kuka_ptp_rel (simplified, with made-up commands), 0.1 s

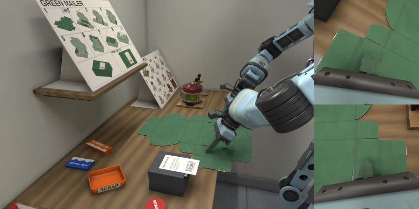R joints 53 42 -92 106 14 -57 74, 410 -167 768, 52 12 -85, 23 -97 0, 0. L joints 61 29 -99 98 19 -74 103, 429 137 768, 51 11 -85, 23 -97 1, 0. Torso joints 514. Base. Camera 363 966 1286, 29 -88 -38, -95 -31 -2

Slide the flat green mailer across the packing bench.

R: PTP_REL {A1 0.20, A2 1.47, A3 0.39, A4 3.95, A5 0.10, A6 -2.50, A7 0.25}
L: PTP_REL {A1 1.02, A2 0.47, A3 0.77, A4 1.21, A5 1.21, A6 -0.97, A7 -0.88}
L: GRIP(0.5)
